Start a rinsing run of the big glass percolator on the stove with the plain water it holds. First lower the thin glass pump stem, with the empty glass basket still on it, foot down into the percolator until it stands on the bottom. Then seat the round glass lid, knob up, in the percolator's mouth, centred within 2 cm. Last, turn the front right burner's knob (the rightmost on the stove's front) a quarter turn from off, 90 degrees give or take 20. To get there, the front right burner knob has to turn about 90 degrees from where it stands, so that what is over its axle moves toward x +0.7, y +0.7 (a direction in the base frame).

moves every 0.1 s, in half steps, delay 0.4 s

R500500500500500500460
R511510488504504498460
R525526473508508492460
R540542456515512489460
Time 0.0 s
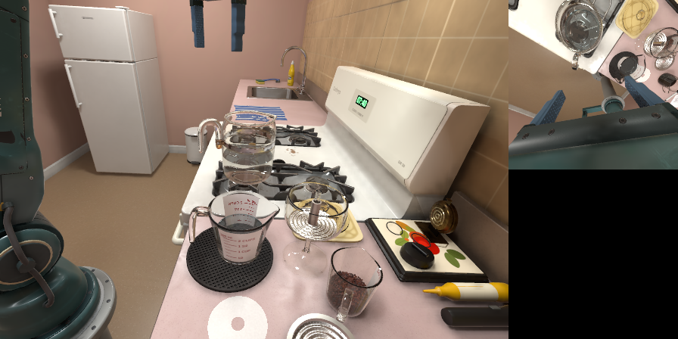C528 R480505386500600500571500430110

R551552442519516485466
R559558435521520481500
R561560431519522479500
R563560431517522477500
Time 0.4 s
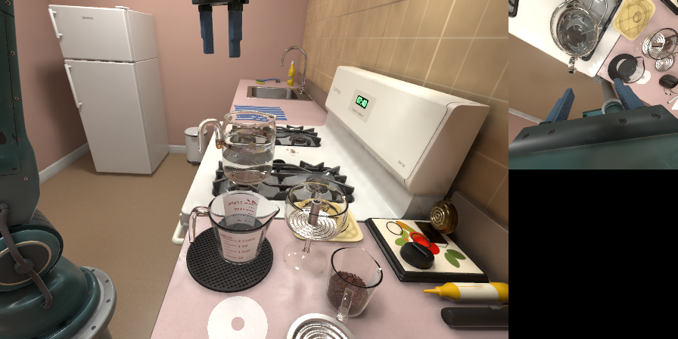C528 R484508382504600504568500427070

R563560431515522477500
R563560429515522475500
R563560427513522473500
R561558429511522472500
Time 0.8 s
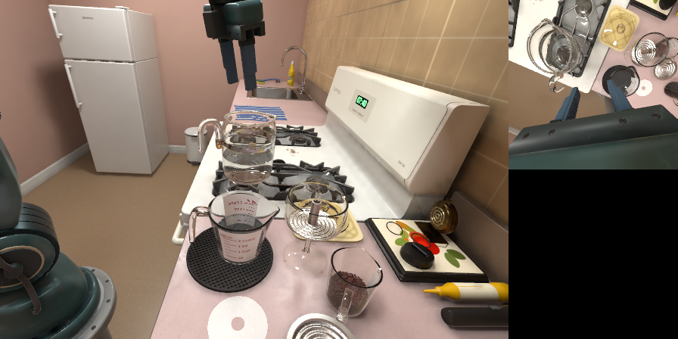C528 R495520369518597516558503418041

R563558427509522472500
R561558429507520474500
R557554432507518474500
R546542446505516478500
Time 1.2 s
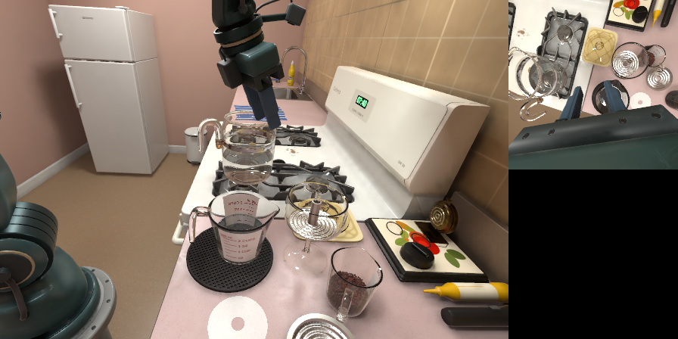C528 R508533354538590522545503411040

R536530460503512484500
R521520475500508490500
R509508488
hold
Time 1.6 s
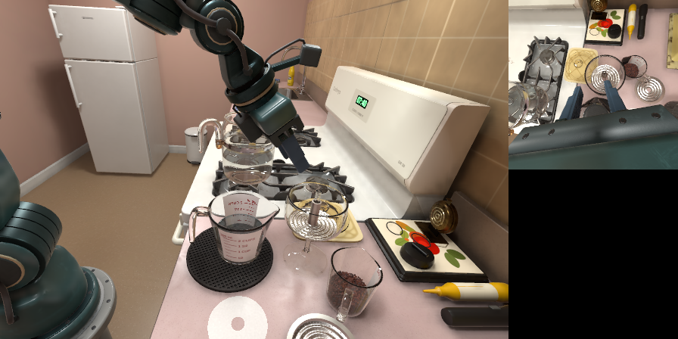C528 R520544340556580521533502405040

hold
R502502502
R512514505
R524528507
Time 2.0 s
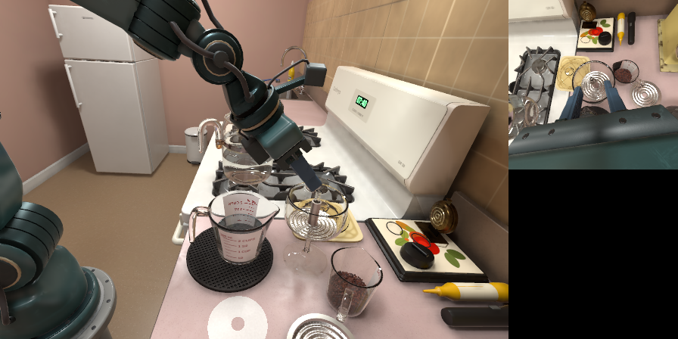C528 R524548336561577518528500404040

R530536509
R530538511
R526534511500498500500
R522528509
hold
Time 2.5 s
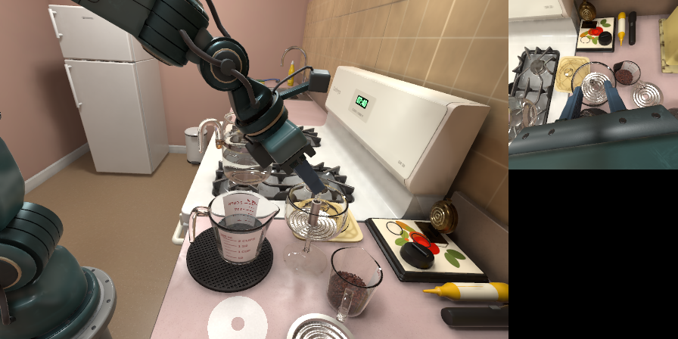C528 R526551337561577518528500404040

R504506502
R500500500
R500500500500500500466
hold
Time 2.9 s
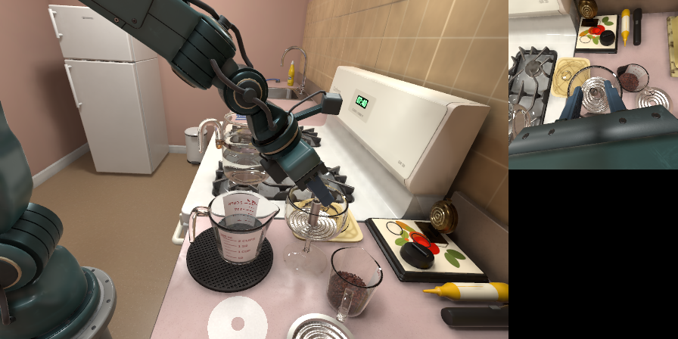C528 R532558339561577519529500404040

hold
hold
hold
hold
hold
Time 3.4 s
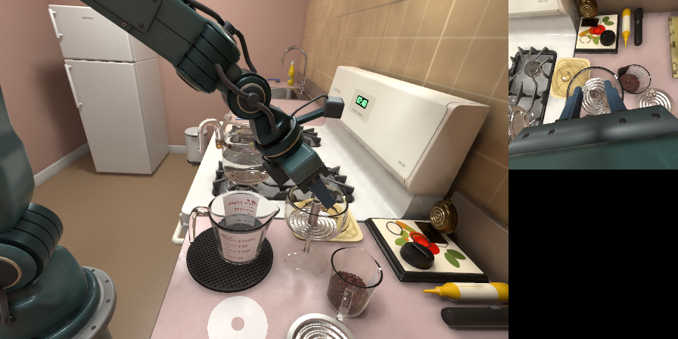C528 R532558339561577519529500404040

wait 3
R500472500
R500442500
R502410500
R500398500
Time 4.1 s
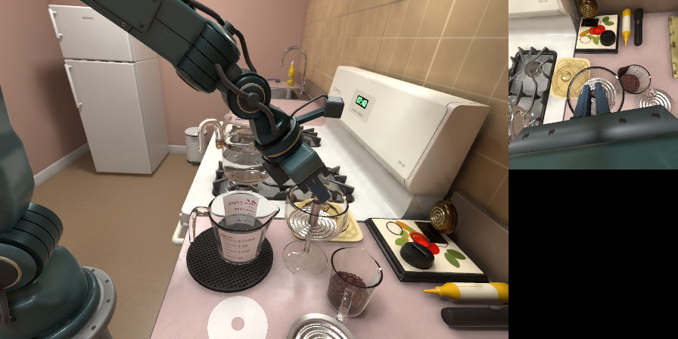C528 R532558339561577519529500404009

R500388500
R498390504
R487396517500496498500
R475404533500490498500
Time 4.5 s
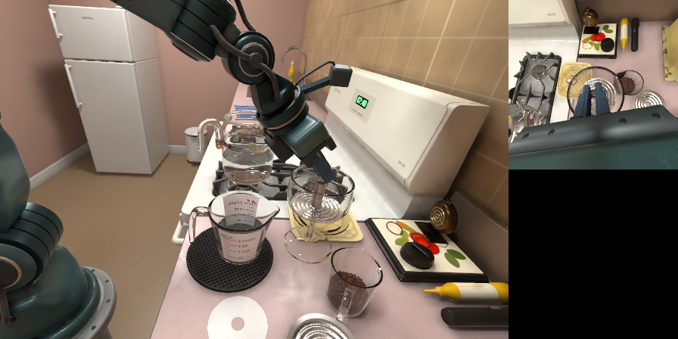C528 R532545339561577519529500404009

R460420550500484498500
R447436566500478498500
R441448575500474500500
R439452577502474500500
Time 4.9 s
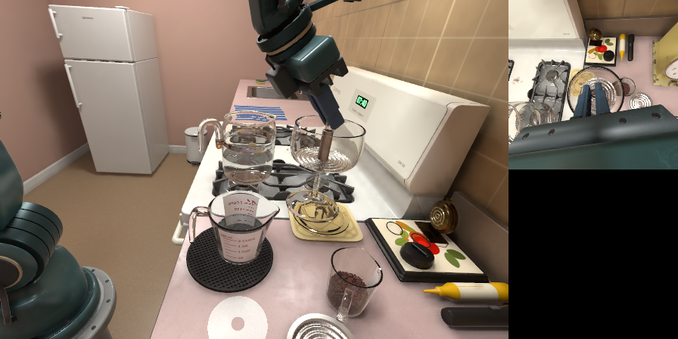C528 R530523341561577520531500405009

R441456575502474500500
R445460570500476498500
R456466554500480498500
R468476539500486500500
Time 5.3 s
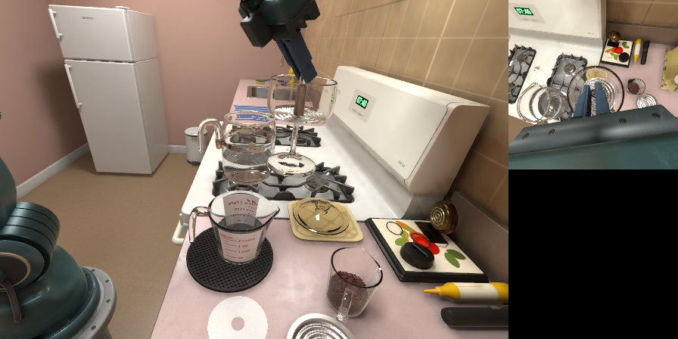C528 R519510355557577529545500411009

R483488519500492500500
R496496508
hold
hold
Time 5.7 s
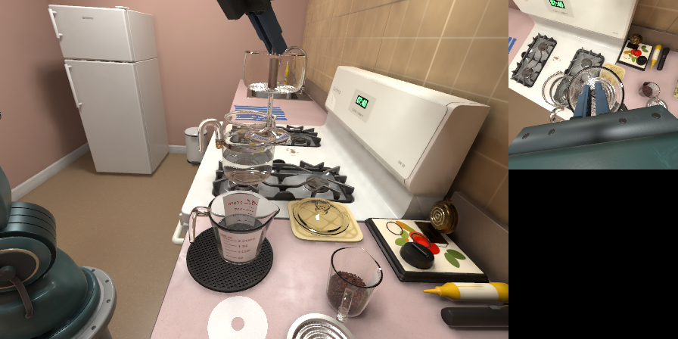C528 R509502368552577537559500419009

R493500532502492500500
R487498566502484500500
R482498593500478500500
R477498609500476500500
R475500615500476500500
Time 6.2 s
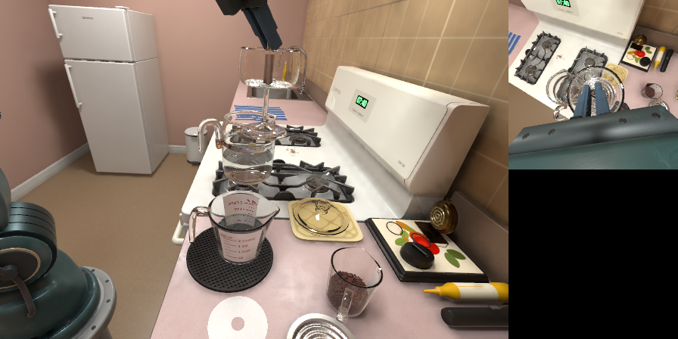C528 R507502370551577539560500420009

R477502613500476500500
R479510605500480500500
R482526589500484500500
R488554554502490500500
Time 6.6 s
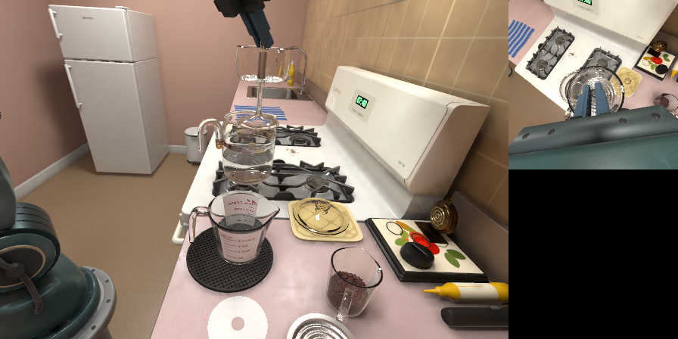C528 R504502387545577546571500430009

R495578520
R500590500
R500594496
R500594496
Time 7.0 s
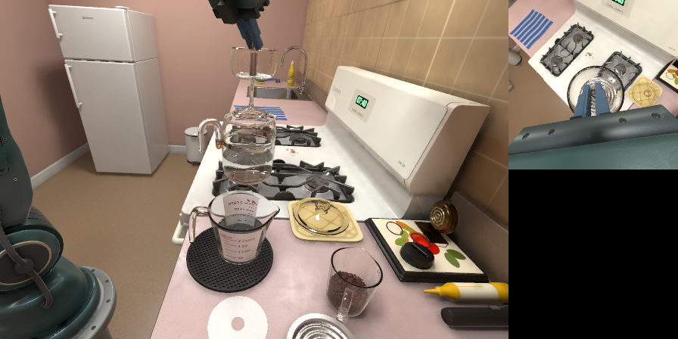C528 R500504409538577551580500440009

R498592498
R498590498
R498586498498500500500
R500568498
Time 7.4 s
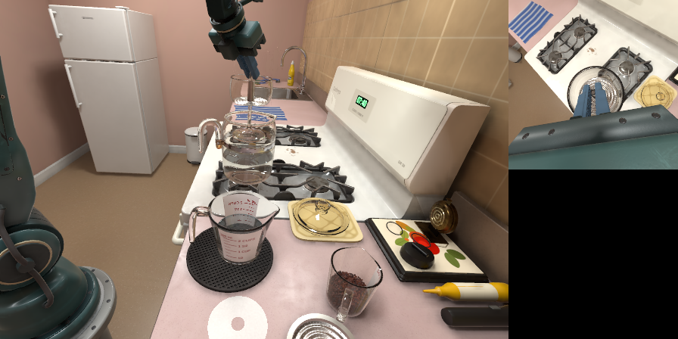C528 R499522412537576553581501442009

R500552500
R500534500
R500526500500500500504
R500514498
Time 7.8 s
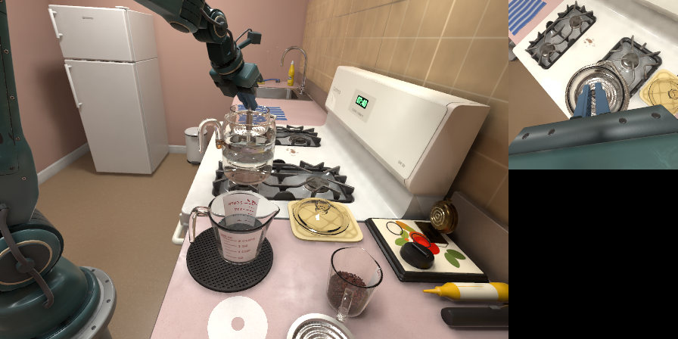C528 R499541411537576553581500442009

hold
hold
hold
hold
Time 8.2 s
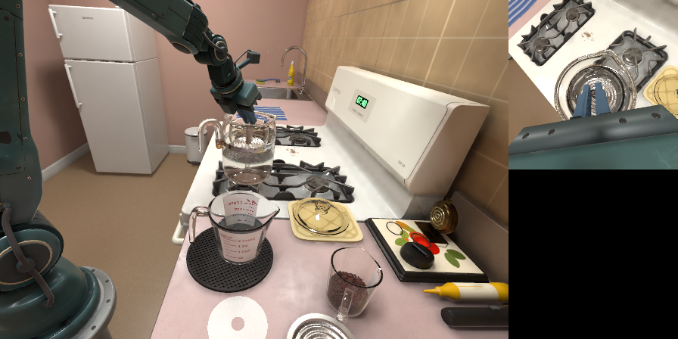C528 R499550411537577552581500442009

hold
R500502500498500500526
hold
hold
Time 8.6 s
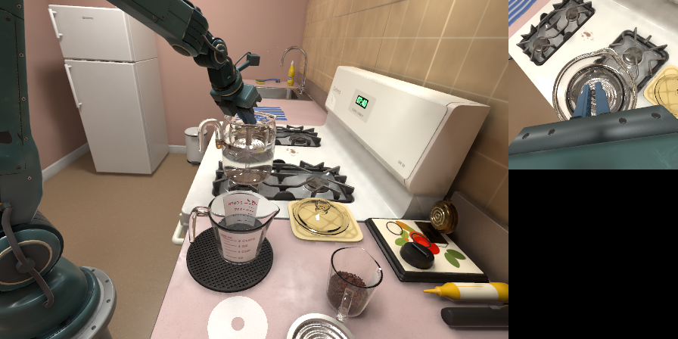C528 R499550411537576553581500442009

hold
hold
hold
hold
